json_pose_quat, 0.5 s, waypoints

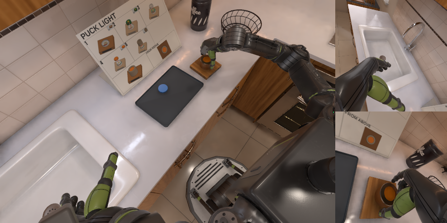R 543 -212 55, 1 0 -100, 96 -27 1, 54, tips 16 0 124, 15 93 125, 7 44 67, -10 42 58, -22 41 53. L 305 375 350, 80 -19 -56, 0 -95 32, 96, tips 15 12 123, 21 -106 124, 4 -106 125, -13 -107 122, -28 -104 102. Base. Camera 183 267 684, 38 -24 -90, -62 -78 -5
{"right": {"position": [0.543, -0.212, 0.055], "rotation": [0.001, 0.797, 0.603, 0.005], "gripper": 0.054, "thumb": [0.016, 0.000, 0.124], "index": [0.015, 0.093, 0.125], "middle": [0.007, 0.044, 0.067], "ring": [-0.010, 0.042, 0.058], "little": [-0.022, 0.041, 0.053]}, "left": {"position": [0.305, 0.375, 0.350], "rotation": [0.144, 0.882, 0.070, 0.444], "gripper": 0.096, "thumb": [0.015, 0.012, 0.123], "index": [0.021, -0.106, 0.124], "middle": [0.004, -0.106, 0.125], "ring": [-0.013, -0.107, 0.122], "little": [-0.028, -0.104, 0.102]}, "base": [0.000, 0.000, 0.000]}

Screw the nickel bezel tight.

{"right": {"position": [0.523, -0.220, 0.114], "rotation": [0.027, 0.797, 0.603, -0.035], "middle": [0.007, 0.044, 0.074], "ring": [-0.010, 0.041, 0.064], "little": [-0.021, 0.038, 0.058]}}
